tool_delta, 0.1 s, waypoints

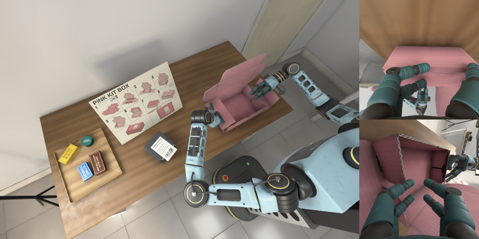R 448 801 526, -71 58 -39, -51 -81 -29, 17, tips 19 -17 131, 19 17 131, -19 17 131, -19 -17 131. L 226 814 374, 57 76 31, -49 1 87, 64, tips 19 91 116, 19 11 115, -19 8 118, -19 92 115. Base. Camera 898, 1 91 42, 100 -1 0

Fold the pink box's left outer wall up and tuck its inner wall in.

R498490508499501500515t502485502i500500500m500500500r500476502 L483503514500533500501t500501500i500499501m500502498r500500500 B500500500
